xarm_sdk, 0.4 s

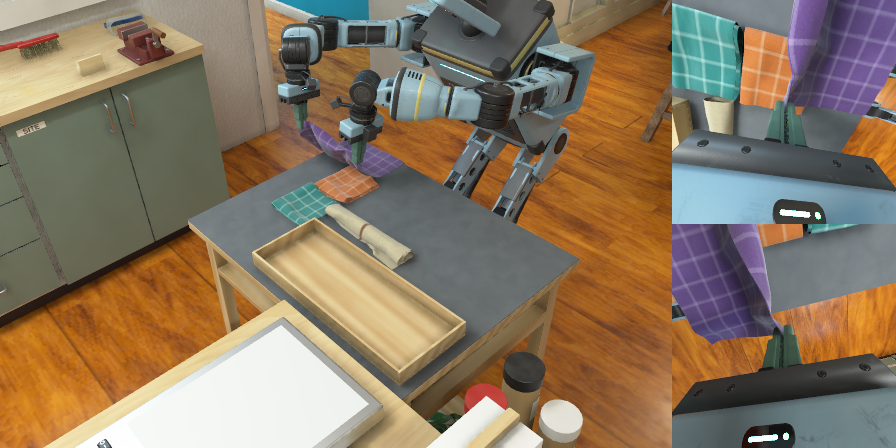R 637 -190 965, 13 14 -98, 99 0 13, 2. L 623 31 943, 8 -10 -99, -100 0 -8, 3. Base. Camera 1586 1162 1890, -48 -62 -62, -76 65 -6
right.set_servo_cartesian([637.5, -190.2, 965.0, 172.4, -8.1, 91.1])
right.set_gripper_position(16)
left.set_servo_cartesian([623.0, 31.0, 943.5, -175.4, -6.0, -90.7])
left.set_gripper_position(21)
base.move(0.0, 0.0, 0.0)

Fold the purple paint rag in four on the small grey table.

right.set_servo_cartesian([633.9, -191.1, 964.4, 171.6, -7.6, 91.2])
right.set_gripper_position(34)
left.set_servo_cartesian([620.3, 30.8, 942.9, -175.2, -5.7, -90.7])
left.set_gripper_position(36)
